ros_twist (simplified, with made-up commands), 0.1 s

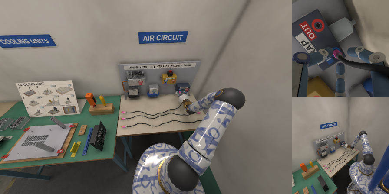R 656 -241 90, 96 -7 -28, -9 85 -51, 32, tips 0 -24 146, 21 12 146, -20 12 146. Base. Camera 20 143 736, 69 -6 -72, -9 -100 0

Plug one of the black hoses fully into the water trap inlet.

twist: {linear: {x: -0.012, y: -0.030, z: -0.011}, angular: {x: 0.00, y: 0.00, z: 0.00}}
gripper: {position: 0.025}
thumb: {thumb_x: 0.000, thumb_y: 0.020, thumb_z: 0.000}
index: {index_x: -0.019, index_y: -0.009, index_z: 0.000}
middle: {middle_x: 0.020, middle_y: -0.020, middle_z: 0.000}
cmd_vel: {linear: {x: 0.000, y: 0.000}, angular: {z: 0.00}}
